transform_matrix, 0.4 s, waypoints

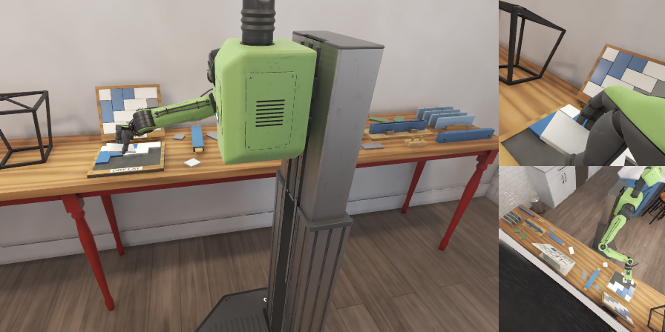R 451 -537 91, 37 -15 -92, 30 -91 28, 45, tips 16 17 125, 24 77 126, 6 77 126, -10 43 55. Base. Camera 206 599 628, -21 -84 -51, -97 23 2
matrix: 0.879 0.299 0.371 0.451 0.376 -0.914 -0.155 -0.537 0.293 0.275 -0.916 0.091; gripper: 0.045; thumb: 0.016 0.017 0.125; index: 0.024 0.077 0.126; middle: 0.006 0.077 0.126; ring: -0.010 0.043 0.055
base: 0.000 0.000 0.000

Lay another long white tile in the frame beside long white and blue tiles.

matrix: 0.894 0.275 0.354 0.453 0.347 -0.925 -0.156 -0.538 0.285 0.262 -0.922 0.088; gripper: 0.030; thumb: 0.017 0.031 0.123; index: 0.023 0.071 0.125; middle: 0.007 0.071 0.124; ring: -0.010 0.042 0.056
base: 0.002 0.000 -0.011
